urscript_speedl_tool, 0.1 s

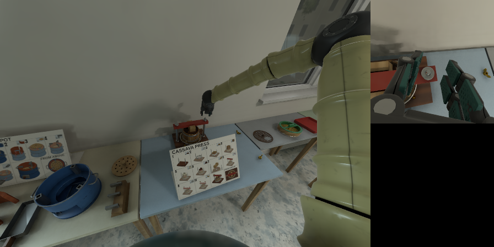R 155 488 797, 7 79 61, 99 0 -12, 44. Base. Camera 778, 0 60 80, 100 0 0

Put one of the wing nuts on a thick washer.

speedl(in_tool([-0.015, 0.064, -0.023, 0.21, -0.09, -0.28]), a=5)
rq_move(155)
set_base([0.000, 0.000, 0.00])
